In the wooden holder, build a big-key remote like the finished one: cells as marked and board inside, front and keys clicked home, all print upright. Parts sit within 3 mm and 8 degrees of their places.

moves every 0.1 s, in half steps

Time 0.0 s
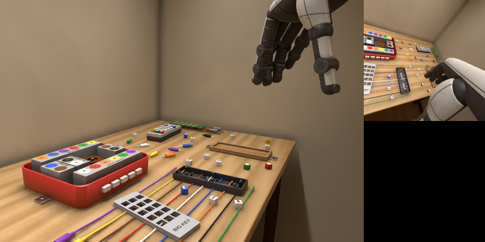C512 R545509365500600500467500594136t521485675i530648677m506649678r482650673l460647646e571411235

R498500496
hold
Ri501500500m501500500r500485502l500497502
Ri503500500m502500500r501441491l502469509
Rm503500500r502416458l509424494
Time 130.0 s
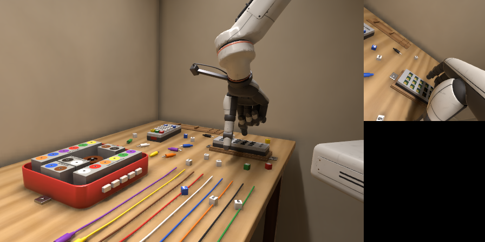C512 R542558449501600502550497587099t521484675i521648676m509562606r486557594l469555584e592417388

R504500496500504500500t500512502i500484502
R506500492500506500500t500512501i500483501
R508498492500506500500t500511500i500487500
R508498494t500510500i500488500
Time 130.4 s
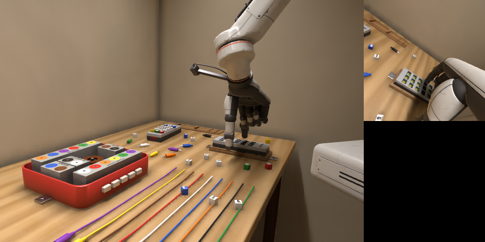C512 R543558447502600502553497585073t522500677i521627678m509562605r486557594l469555584e592417388

R506500494500504500500t500511499i500487500
R506500492500506500500t500511500i500487500
R506498492498506502500t500511500i500488492
R508498492498506502500t500511500i501488485
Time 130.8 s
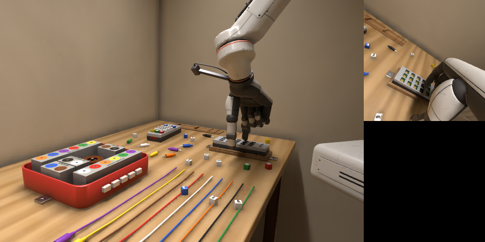C512 R544558446501600502556498583051t522514677i522609673m509562605r486557594l469555584e592417388

R512500488500510500500t500510496i502488480
R516500480500514500500t500509492i502490486
R516500478500514500500t500510484i501490493
R518498480498514500500t500508485i501491499
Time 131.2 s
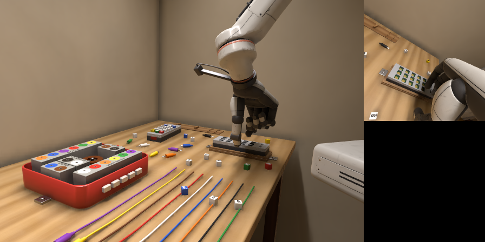C512 R547558442501600502564498577030t522528665i524596656m509562605r486557594l469555584e592417387

R516496480498516500500t501508486i500495500
R516496480498516500500t502510493i501496500
R516496480498516500500t502510496
R518496480500516500500t501508499
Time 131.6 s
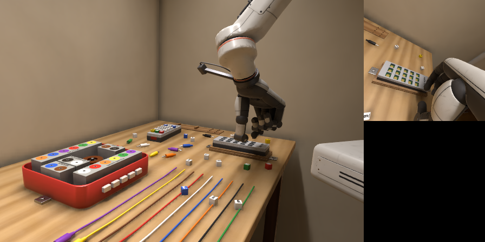C512 R551558437501600501573498568016t524539655i525591656m509562605r486557594l469555584e593416386

R516500480500514500500t501505500
R516504480498514500500t500502500
R518510480498516500500t500502500
R520512478498518500500t500500499i500497499r500500499
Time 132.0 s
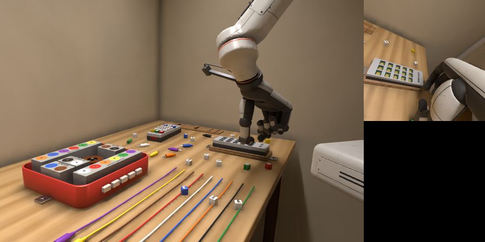C512 R554559433501600501581499559012t524543655i525591656m509562605r486557594l469555584e593416386

R518512478498516500500t501505497i501492497m500500496r500500496l501501497
R518512480498516500500t500501499i500498499m501500500r499500500l501500500
R518512478498516500500t500500501i499502501m500500501r500500501
R516512480500514502500
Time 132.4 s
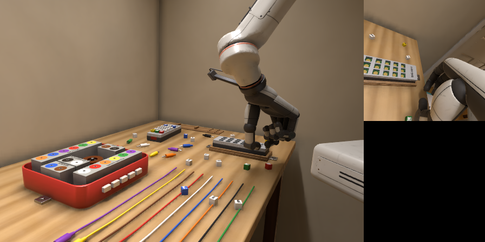C512 R558562428501600501587499549010t525544654i525589656m509562605r486557593l470555584e591417386

R512510484500512502500r500500501
R510510490498508500500
R508510492498506500500
R508510492498506500500
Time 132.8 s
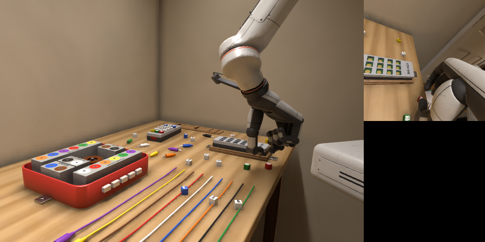C512 R559565425500600500590500543011t524544655i525590656m509562605r486557594l470555584e590417386

R510510490500508500500
R510510490500508500500
R508510490500506500500
R508508494498506500500
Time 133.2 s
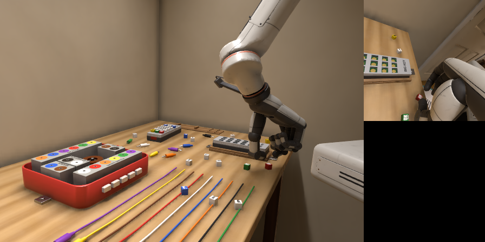C512 R561567423501600501593499538011t524543655i525590656m509562605r486557594l470555584e588418386

R506508496
R502506498
R502504500
R502504500
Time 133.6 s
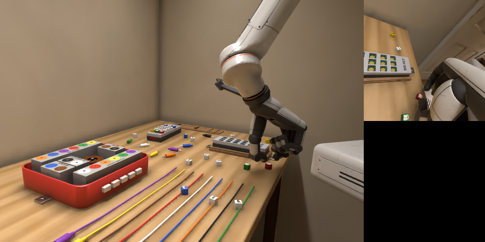C512 R561568423501600500593500537011t524543655i525590656m509562605r486557594l470555584e587419387

R502504500
R502504500
R502504500
R502504500
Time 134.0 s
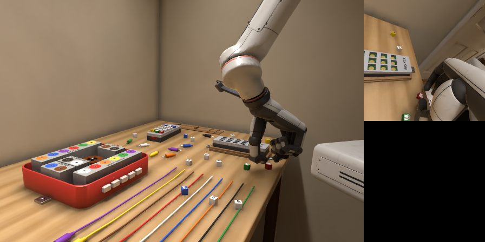C512 R561570423501600500593500537011t524543655i525590656m509562605r486557594l470555584e586419387

hold
hold
R502500500t500501500
R504506502t500506500i501495500
R504510504
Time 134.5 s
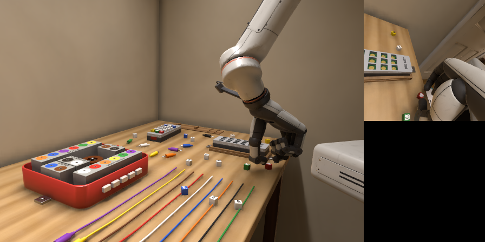C512 R561570423501600500593500537009t524545655i525589657m509562605r486557594l470555584e585420388

R504508502500498500500
R502504502t500502500i500495500
Ri500495500
R502500500t500502500i500495500
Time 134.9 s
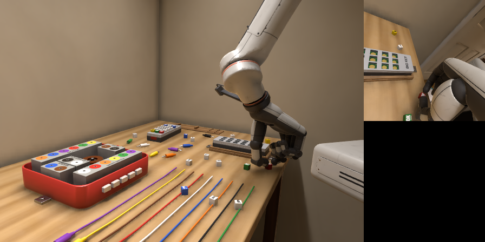C512 R562572424501600500593499538001t525550655i526583657m509562605r486557594l470555584e584420388

Rt500503500i501495500
Rt500504500i501495500
Rt500501499i500498499
R502496500t500503497i500497497m500500498r500500498l500500498
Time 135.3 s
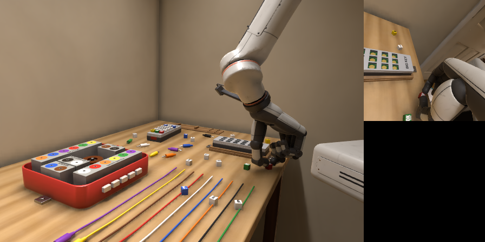C512 R562572424501600500593500538000t524551655i526580658m509562605r486557594l470555584e584420388

R498484506500498500500t500505497i500495497m500500496r500500496l500501497
R488468518500492500500i501495498m500500496l500501497
R468454546500478502500t501506498i501494498m500500496r500501496l500501497
R448448572502466500500m500500496r500501496l500501497
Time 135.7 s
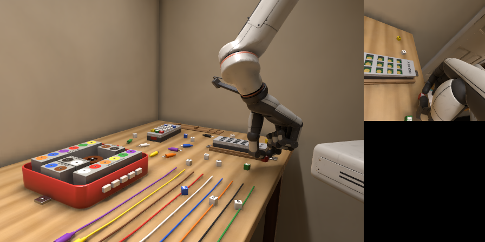C512 R558566428500600499589500545000t524551655i526580657m509562601r486557590l470556581e589418388

R432456594502456500500t501507498i501493497m500500496l501501497
R424474604502450500500t501508497i501493496m500501496r500501497l501501497
R426490606502450500500i501492496r500501497
R430496598502454500500t501509496m500501497l500500498
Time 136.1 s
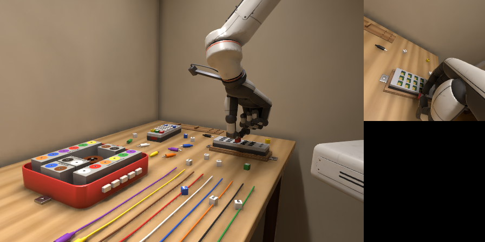C512 R544559447501600499571500570000t524551655i526580657m509562596r486558586l470558578e587420392

R448498574504464502500i502491495r499501498l500500498
R466498546504476502500t502510495m500500498r499501498
R484500520
R496500506t502512494i502490494m500500498r500501498l500501498
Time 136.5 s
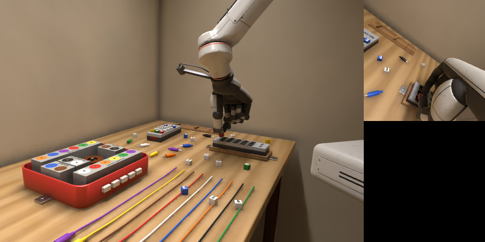C512 R534559461502600499553500585000t525551655i526579657m509563593r486559583l469558575e584422396

Rt501511495m500501497r500502497
R502498500502500502500t501508497i501493497m500501497l500501498
R502498498502500504500t501507497i501495497m500501497r500501498l500501498
R504504498502506508500
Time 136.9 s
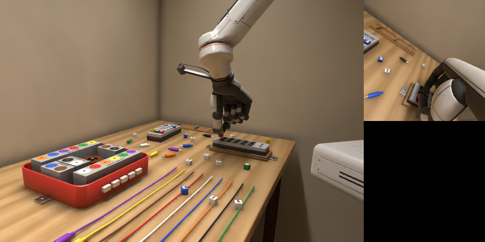C512 R534559461500600500553500585000t525551656i526580657m509564590r486561580l469559573e585422396

R508508496502510514500
R508510498502510514500
R506508498i501494497
R502506498500502504500
